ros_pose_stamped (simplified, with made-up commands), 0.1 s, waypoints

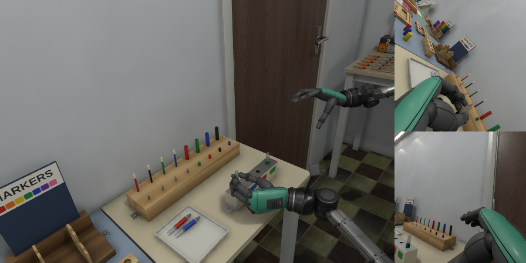R 488 -127 141, 31 79 -53, 69 19 70, 96, tips 15 -12 123, 21 106 124, 4 106 125, -13 107 122, -28 104 102. L 494 239 97, 98 -21 -1, -21 -98 1, 9, tips 15 -34 125, 24 -58 125, 7 -58 125, -10 -40 64, -22 -40 57. Base. Camera 114 709 610, 64 -57 -51, -70 -70 -10
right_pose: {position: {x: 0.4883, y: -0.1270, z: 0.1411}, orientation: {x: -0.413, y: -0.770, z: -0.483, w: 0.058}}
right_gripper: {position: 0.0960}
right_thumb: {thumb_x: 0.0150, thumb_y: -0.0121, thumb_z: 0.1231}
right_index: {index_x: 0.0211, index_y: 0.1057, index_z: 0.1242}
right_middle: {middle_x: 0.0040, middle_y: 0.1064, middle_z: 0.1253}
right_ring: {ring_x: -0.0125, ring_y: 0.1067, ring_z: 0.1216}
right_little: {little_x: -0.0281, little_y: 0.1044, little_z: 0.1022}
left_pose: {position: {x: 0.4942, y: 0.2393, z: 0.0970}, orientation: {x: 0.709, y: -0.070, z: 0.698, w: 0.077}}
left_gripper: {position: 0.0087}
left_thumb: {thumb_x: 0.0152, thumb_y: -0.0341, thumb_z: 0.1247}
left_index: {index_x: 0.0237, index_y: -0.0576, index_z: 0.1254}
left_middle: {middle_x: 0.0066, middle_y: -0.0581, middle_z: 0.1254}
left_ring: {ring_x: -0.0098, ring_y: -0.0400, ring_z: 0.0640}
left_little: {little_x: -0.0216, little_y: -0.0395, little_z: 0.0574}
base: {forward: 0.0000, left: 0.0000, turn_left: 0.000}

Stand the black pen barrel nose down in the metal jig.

right_pose: {position: {x: 0.4884, y: -0.1270, z: 0.1411}, orientation: {x: -0.416, y: -0.771, z: -0.480, w: 0.058}}
right_thumb: {thumb_x: 0.0149, thumb_y: -0.0120, thumb_z: 0.1231}
right_index: {index_x: 0.0211, index_y: 0.1056, index_z: 0.1243}
right_ring: {ring_x: -0.0126, ring_y: 0.1067, ring_z: 0.1216}
left_pose: {position: {x: 0.4943, y: 0.2391, z: 0.0730}, orientation: {x: 0.709, y: -0.070, z: 0.697, w: 0.076}}
left_gripper: {position: 0.0000}
left_thumb: {thumb_x: 0.0148, thumb_y: -0.0377, thumb_z: 0.1239}
left_index: {index_x: 0.0233, index_y: -0.0558, index_z: 0.1248}
left_middle: {middle_x: 0.0064, middle_y: -0.0571, middle_z: 0.1253}
left_ring: {ring_x: -0.0099, ring_y: -0.0401, ring_z: 0.0640}
left_little: {little_x: -0.0214, little_y: -0.0395, little_z: 0.0573}
base: {forward: -0.0001, left: 0.0000, turn_left: 0.000}
